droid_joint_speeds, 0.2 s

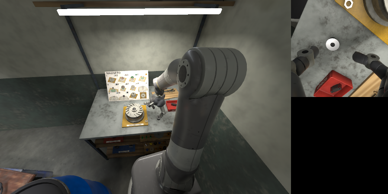R joints 24 11 14 125 -17 52 -45, 468 -74 109, 0 1 -100, 92 40 1, 67, tips 0 -55 176, 30 119 162, 0 35 163, -30 122 159. Torso joints 630. Camera 19 136 753, 69 -18 -70, -25 -97 0

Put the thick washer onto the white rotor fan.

[0.12, 0.13, -0.11, 0.12, 0.07, -0.30, 0.03, 0.63, 0.000, 0.033, -0.037, 0.000, 0.000, 0.000, 0.000, -0.005, -0.009, 0.000, 0.000, 0.000, 0.000]
